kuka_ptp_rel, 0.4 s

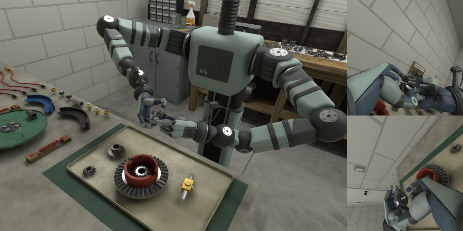R joints 112 49 50 127 -10 17 40, 479 -2 213, 9 99 11, 77 0 -64, 33, tips 13 8 92, 13 70 93, 5 37 63, -8 34 56. L joints 77 48 66 116 -42 5 -40, 482 -5 209, 1 -100 1, -94 -1 -34, 21, tips 13 -16 91, 14 -62 92, 5 -37 53, -8 -36 47. Torso joints 728. Base. Camera 916 317 572, -71 -44 -55, -55 83 5

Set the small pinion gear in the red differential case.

R: PTP_REL {A1 -0.33, A2 -1.12, A3 0.33, A4 -0.14, A5 -0.17, A6 0.92, A7 0.35}
R: GRIP(21.9)
R: SET_thumb({thumb_x 0.5, thumb_y 5.8, thumb_z 0.1})
R: SET_index({index_x 0.5, index_y -6.2, index_z 0.0})
L: GRIP(6.8)
